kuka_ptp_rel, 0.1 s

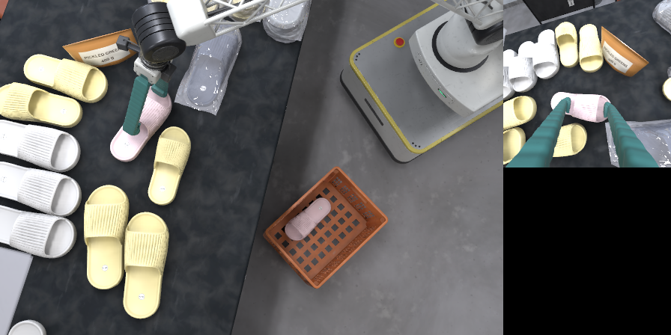R joints 13 39 62 -2 63 -130, 1136 -256 844, 27 -9 -96, -86 -48 -19, 114. Torso joints 142. Camera 1101 251 2092, -10 -16 -98, -86 52 0

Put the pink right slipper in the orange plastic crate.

; hold
